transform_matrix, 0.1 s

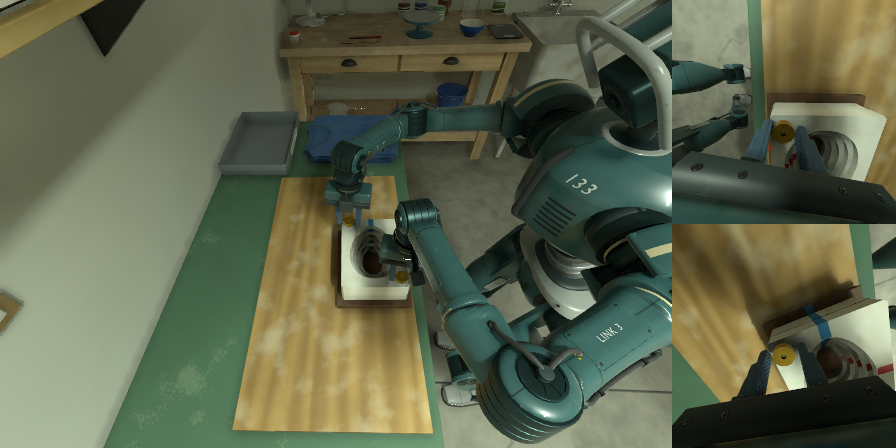R 517 -87 115, 0 0 -100, -99 16 0, 39. L 396 88 114, 0 0 -100, 98 -21 0, 33. Base. Camera 516 463 749, 4 -64 -76, -100 -2 -4
right matrix: -0.159 -0.987 0.001 0.517 -0.987 0.159 -0.002 -0.087 0.002 -0.001 -1.000 0.115; gripper: 0.039
left matrix: 0.210 0.978 0.000 0.396 0.978 -0.210 0.004 0.088 0.004 0.000 -1.000 0.114; gripper: 0.033
base: 0.000 0.000 0.000

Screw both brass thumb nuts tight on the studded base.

right matrix: -0.177 -0.984 0.000 0.518 -0.984 0.177 -0.004 -0.087 0.004 -0.001 -1.000 0.115; gripper: 0.040
left matrix: 0.198 0.980 0.000 0.396 0.980 -0.198 0.004 0.088 0.004 -0.001 -1.000 0.114; gripper: 0.021
